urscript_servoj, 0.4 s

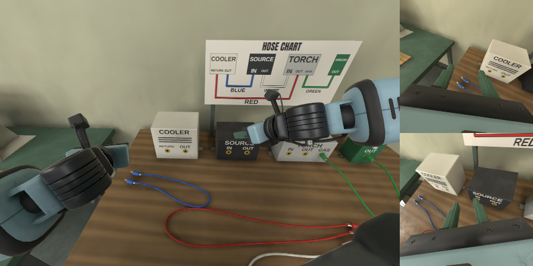R joints -17 118 28 131 -134 39 78, 514 -292 1078, 75 16 -64, 20 -98 -1, 32. L joints 87 29 -69 122 -164 95 67, 557 96 1092, 89 -2 -46, -6 -99 -9, 57. Torso joints 463. Base. Head -19 37. Camera 160 -27 1395, 76 -25 -60, -32 -95 0
servoj([-0.2910, 2.0634, 0.4909, 2.2813, -2.3360, 0.6799, 1.3591]) # right
rq_move(180) # right
servoj([1.5222, 0.5139, -1.2031, 2.1320, -2.8682, 1.6598, 1.1613]) # left
rq_move(123) # left
set_torso([0.463])
set_base([0.000, 0.000, 0.0000])
set_head([-0.3232, 0.6450])

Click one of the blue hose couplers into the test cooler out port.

servoj([-0.2938, 2.0700, 0.4956, 2.2787, -2.3384, 0.6805, 1.3605]) # right
servoj([1.6000, 0.3571, -1.4024, 1.9454, -2.8630, 1.8411, 1.4935]) # left
rq_move(144) # left
set_base([0.000, 0.000, -0.0001])
